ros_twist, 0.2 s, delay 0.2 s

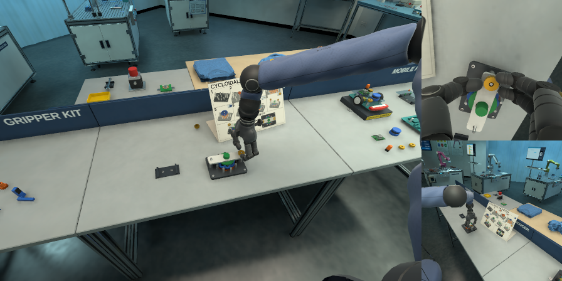R 705 -301 76, 1 0 -100, -97 -26 -1, 25, tips 0 -28 159, 15 16 159, -15 23 161. Base. Head -13 44. Camera 138 -27 753, 70 -16 -70, -23 -97 0

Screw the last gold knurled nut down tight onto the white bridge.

twist: {linear: {x: 0.001, y: 0.001, z: 0.034}, angular: {x: 0.00, y: 0.00, z: 0.00}}
gripper: {position: 0.035}
thumb: {thumb_x: 0.000, thumb_y: 0.000, thumb_z: 0.000}
index: {index_x: 0.000, index_y: -0.014, index_z: 0.000}
middle: {middle_x: 0.000, middle_y: -0.006, middle_z: -0.001}
cmd_vel: {linear: {x: 0.000, y: 0.000}, angular: {z: 0.00}}
head: {pan: 0.00, tilt: 0.00}
